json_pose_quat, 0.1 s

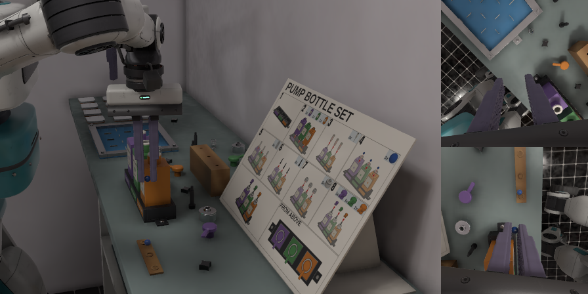R 353 -143 123, 0 -1 -100, -100 5 0, 10. L 320 240 229, 0 0 -100, 91 -42 0, 35. Base. Camera 307 -1092 509, 18 93 -33, 98 -18 2
{"right": {"position": [0.353, -0.143, 0.123], "rotation": [0.001, 0.691, -0.723, 0.002], "gripper": 0.010}, "left": {"position": [0.320, 0.240, 0.229], "rotation": [0.001, -0.844, -0.536, 0.000], "gripper": 0.035}, "base": [0.000, 0.000, 0.000]}

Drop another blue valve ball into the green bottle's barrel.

{"right": {"position": [0.356, -0.099, 0.150], "rotation": [0.000, 0.691, -0.723, 0.000], "gripper": 0.007}, "left": {"position": [0.320, 0.241, 0.229], "rotation": [0.001, -0.844, -0.537, 0.000]}}
